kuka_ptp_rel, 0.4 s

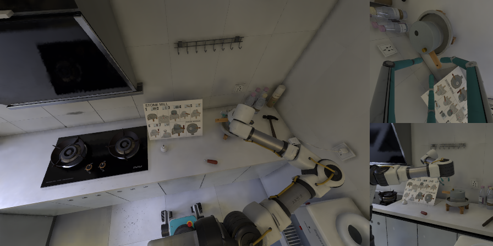R joints 120 74 -104 127 70 -84 -60, 600 -400 274, 52 -19 -84, -29 88 -37, 56, tips 0 -34 199, 30 17 199, -30 17 199. Torso joints 311. Base. Camera 105 -23 1025, 56 -10 -82, -18 -98 0

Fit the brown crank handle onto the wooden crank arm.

PTP_REL {A1 -2.69, A2 0.76, A3 0.74, A4 4.60, A5 7.04, A6 -2.46, A7 17.09}
GRIP(55.7)
